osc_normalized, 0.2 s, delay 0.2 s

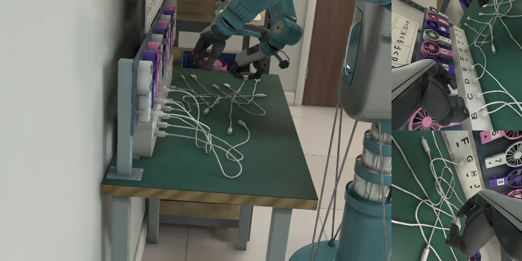R 425 -181 69, 3 -48 -88, 100 8 -1, 5, tips 17 33 106, 18 61 108, 7 46 63. L 523 169 190, 33 21 -92, -53 85 0, 11, tips 17 -28 106, 18 -65 108, 6 -44 74. Base. Camera 309 1539 605, 14 -91 -39, -98 -18 6

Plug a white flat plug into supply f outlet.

[0.080, 0.054, -0.002, 0.006, 0.008, 0.224, 1.00, 0.000, 0.001, 0.000, -0.001, -0.001, 0.000, 0.000, 0.000, 0.000, 0.000, 0.000, 0.000, 0.000, 0.000, 0.000, 0.76, 0.000, 0.000, 0.000, 0.000, 0.000, 0.000, 0.000, 0.000, 0.000, 0.000, 0.000, 0.000]
